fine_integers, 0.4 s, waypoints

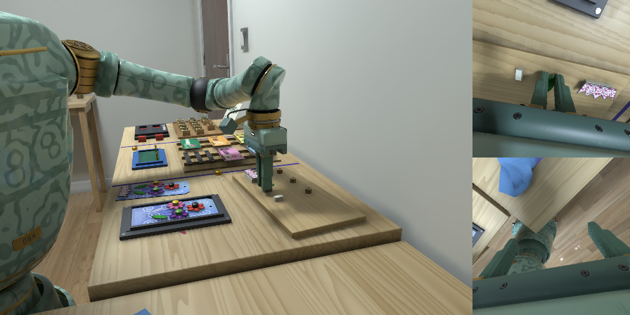R 385 -255 1025, 0 0 -100, 0 -100 0, 110. L 549 245 835, 1 -1 -100, -61 79 -1, 12. Base. Camera 702 -398 1103, -30 90 -31, 95 30 -3
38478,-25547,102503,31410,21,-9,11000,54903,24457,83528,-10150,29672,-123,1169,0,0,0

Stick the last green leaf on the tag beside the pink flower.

38473,-25562,102504,31410,21,1,11000,51814,22269,85922,-11315,29301,-52,671,7,14,-4
